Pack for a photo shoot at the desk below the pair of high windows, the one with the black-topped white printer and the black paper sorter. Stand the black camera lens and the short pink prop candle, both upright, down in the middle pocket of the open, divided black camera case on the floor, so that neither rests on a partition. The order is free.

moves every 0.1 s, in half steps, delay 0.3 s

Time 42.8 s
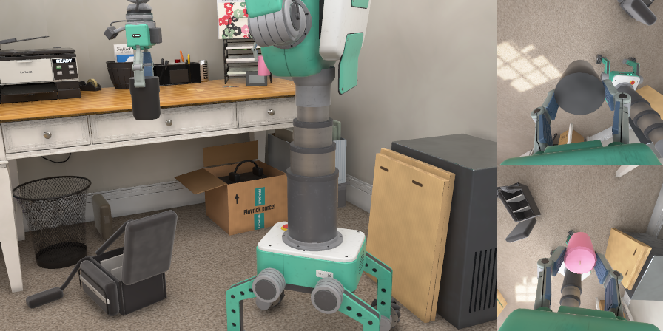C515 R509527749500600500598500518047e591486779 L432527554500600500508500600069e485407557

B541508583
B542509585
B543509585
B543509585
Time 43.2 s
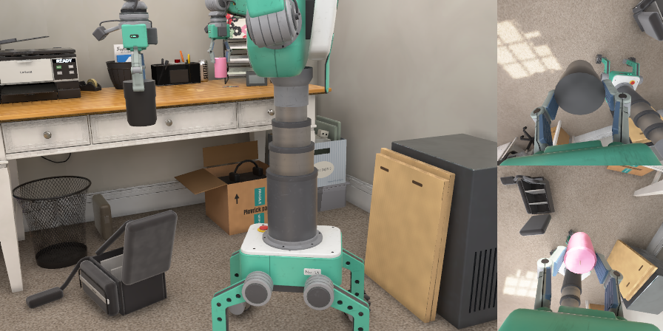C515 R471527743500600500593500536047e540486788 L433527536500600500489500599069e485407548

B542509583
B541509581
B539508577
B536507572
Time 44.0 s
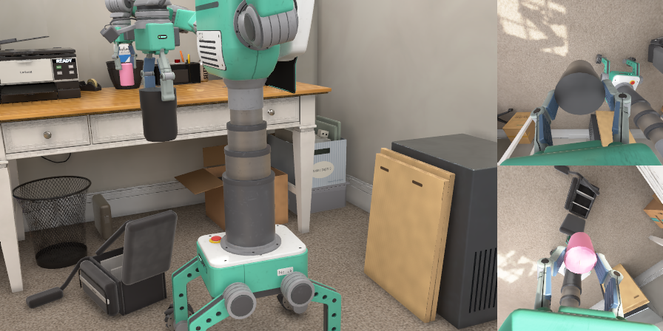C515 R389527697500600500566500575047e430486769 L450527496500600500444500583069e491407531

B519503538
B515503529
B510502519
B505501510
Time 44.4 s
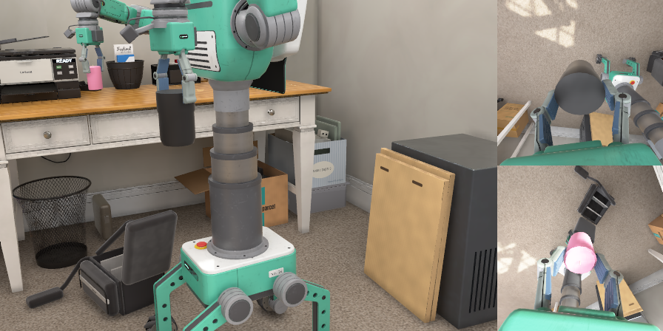C515 R366527671500600500552500585047e397487751 L461527484500600500431500572069e495407526

hold
hold
hold
hold
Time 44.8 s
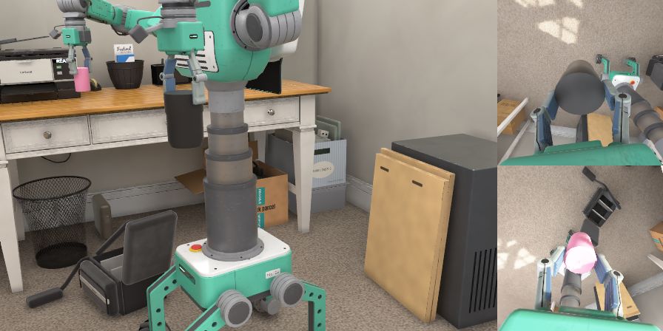C515 R360527663500600500548500588047e385487743 L464527480500600500427500569069e496407524

hold
hold
hold
R503502499e498506499 L503502499e498506499
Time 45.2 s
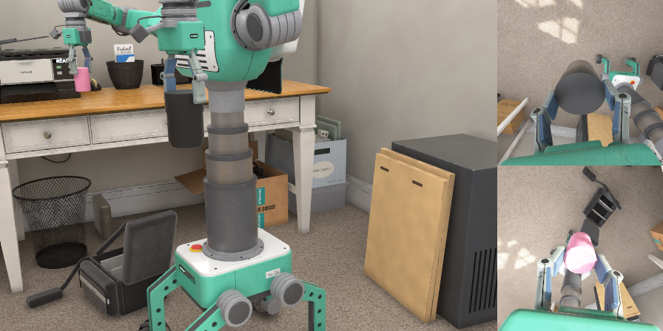C515 R360527663500600500548500588047e385487743 L464527481500600500427500569069e496407524

R503512499e498516499 L503514499e498518499
R503526499e500528500 L503526499e499530502
R502534501e500538500 L502534501e499540502
R504544501e500544500 L502542501e496544499
R504550501e500546500 L504550501e494546494
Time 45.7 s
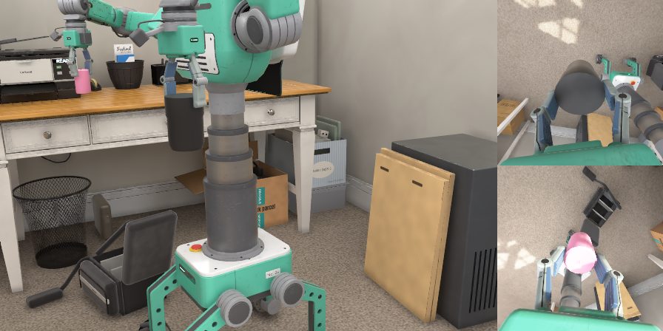C515 R360529663500600500548500588047e384488743 L464529481500600500427500569069e496408524

R503548499e500544500 L504548499e494546494
R503542499e498542499 L503542499e496544499
R503538499e498542499 L503538499e497542501
R503536499e498542499 L503536499e499542502
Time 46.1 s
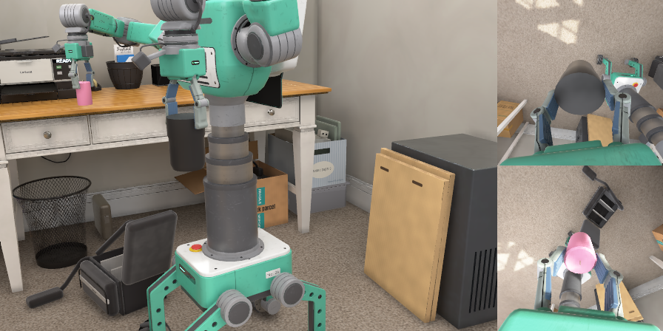C515 R360540663500600500548500588047e385497743 L464540481500600500427500569069e495417523

R503536499e498540499 L503536499e499542502
R503534499e498540499 L502536501e501542503
R503536499e500542500 L502538501e499542502
R504540501e500542500 L503538499e498542499
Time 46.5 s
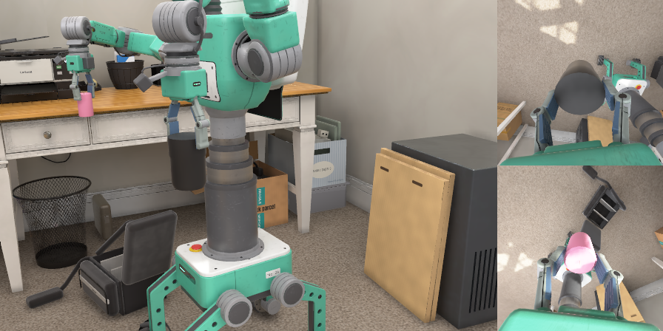C515 R360549663500600500548500588047e385506743 L464548481500600500427500569069e495426523

R502538501e500540500 L503536499e499542502
R503538499e498542499 L503538499e500542500
R503538499e498542499 L502538501e497542501
R502538501e500540500 L502538501e497542501
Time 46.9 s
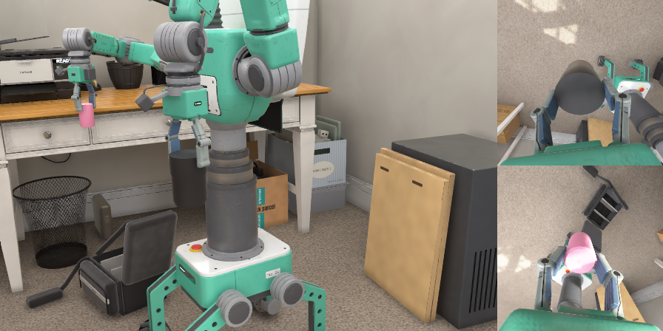C515 R361558663500600500548500588047e385515743 L464557481500600500427500569069e495435523

R502536501e500540500 L503536499e499542502
R503538499e498542499 L504538499e500542500
R503538499e498540499 L503538499e500542500
R503532499e498538499 L502534501e501542504
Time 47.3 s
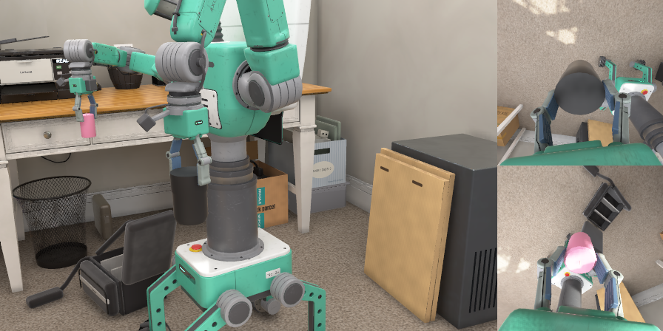C515 R360566663500600500548500588047e385524743 L464566481500600500427500569069e495444523

R502524501e499538497 L502524501e507540511
R502514501e498526499 L503512499e504526508
Le499510502
R503496499
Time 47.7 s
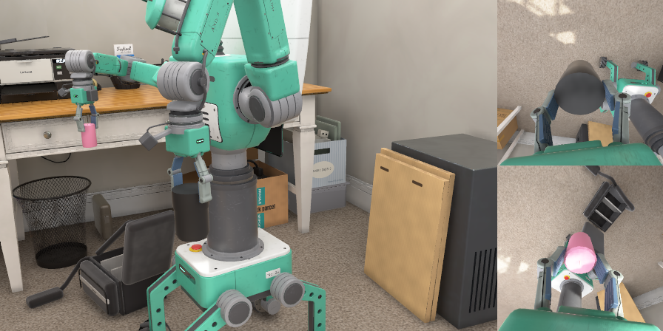C515 R361574663500600500548500588047e385533743 L464575481500600500427500569069e495453523

hold
hold
L502498501
E500443
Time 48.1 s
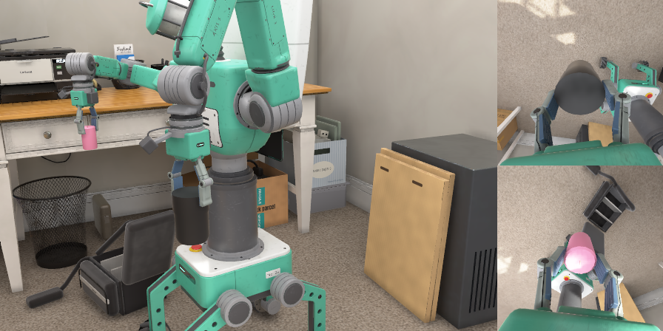C515 R361576663500600500548500588047e384536743 L464576481500600500427500569069e496456524

hold
hold
hold
hold
hold
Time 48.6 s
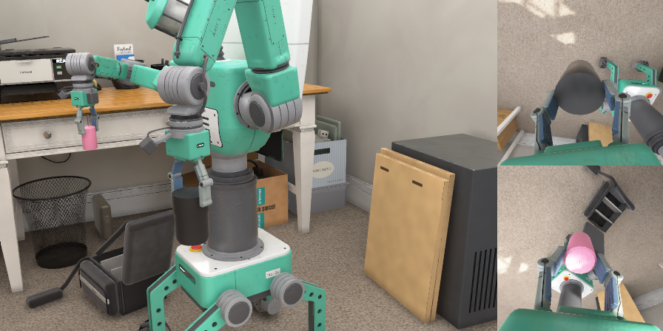C515 R361576663500600500548500588047e385536743 L464576481500600500427500569069e496456524

R502516507500502500500
R502536518500504500500
R502560529500506500500
R502576537499508502500
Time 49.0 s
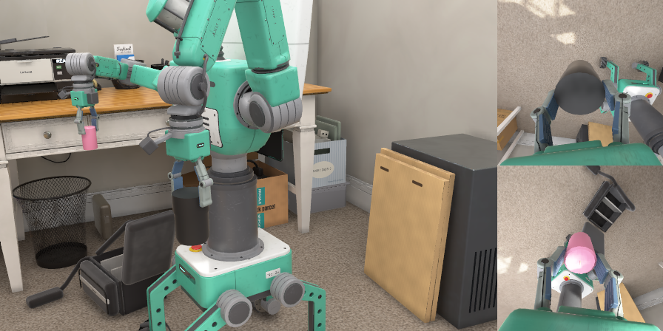C515 R361576663500600500548500588047e385536743 L464576481500600500427500569069e496456524

R502590541500510500500
R503596544500512500500
R503596546502510501500
R503596546501510503500
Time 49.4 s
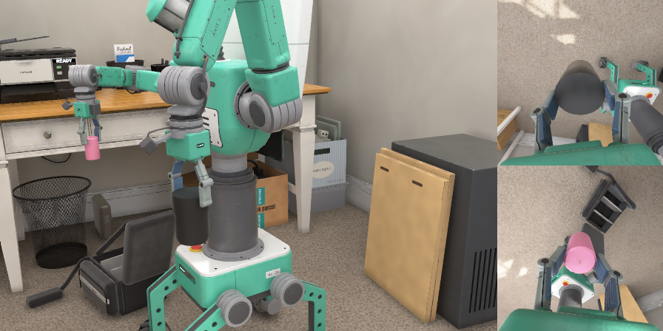C515 R360588668500600500551500586047e390543747 L464576481500600500427500569069e496456524

R501596545499510502500
R501596543499512502500
R503596544500512500500
R503596546500510500500
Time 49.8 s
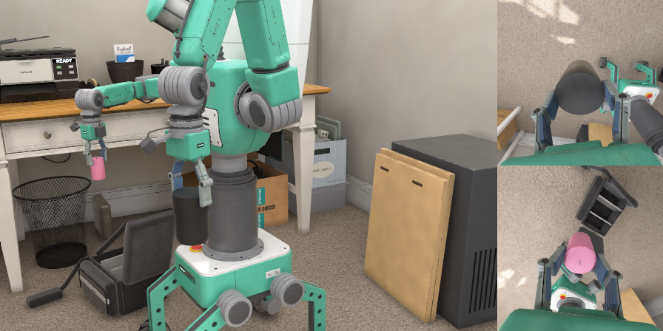C515 R360609678500600500558500581047e400553752 L464576481500600500427500569069e496456524

R500594547500510500500
R500596547501510503500
R500594547501510503500e502506501
R502594548500512500500
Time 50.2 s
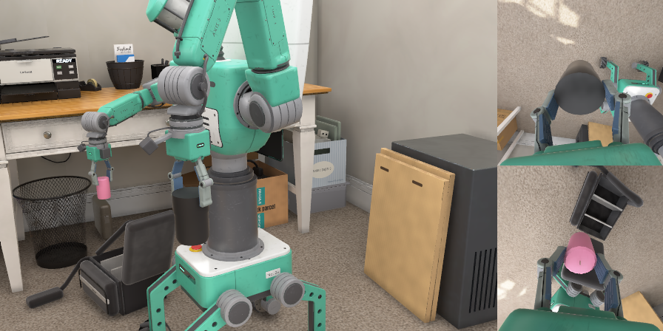C515 R360631687501600500564500577047e407556755 L464576481500600500427500569069e496456524

R501592549500512500500
R501590549499510502500
R501576543499508502500
R500562534500508500500
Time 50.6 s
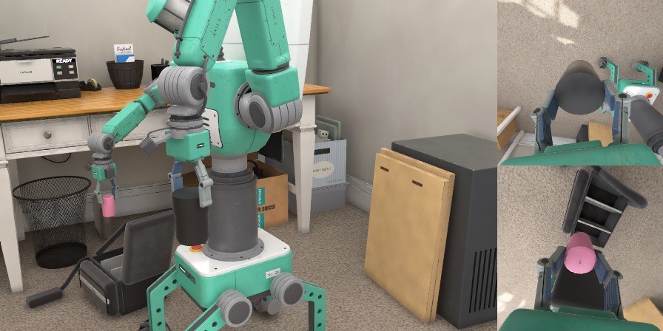C515 R360652697500600500570500571047e407557755 L465576481500600500427500569069e496456524

R499554532502508501500e393446442
R498552529502506501500e374444418
R501556522500504500500e388476410
R502560513500504500500e414510420
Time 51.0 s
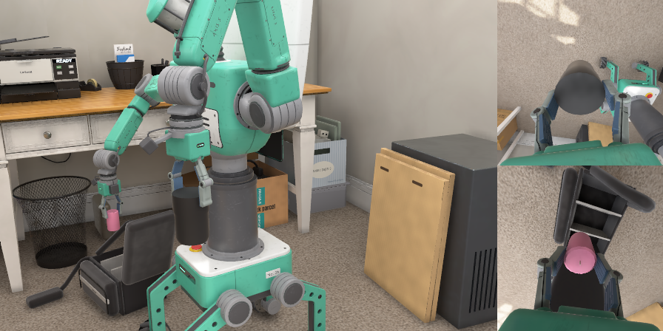C515 R361669706500600500575500566047e397553751 L465576481500600500427500569069e496456524

R503564510e442538437
R501572504499504502500e458560445
R502574501e472564454
R503558499e484556467
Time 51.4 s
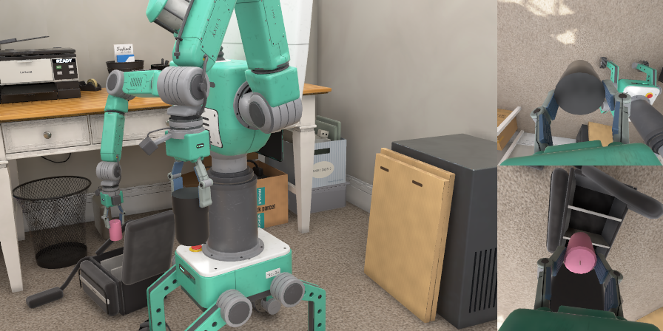C515 R360682711500600500577500564047e375548734 L464576481500600500427500569069e496456524

R502534501e495536483
R502510501e498516493
R502498501500500500500e502504501
hold
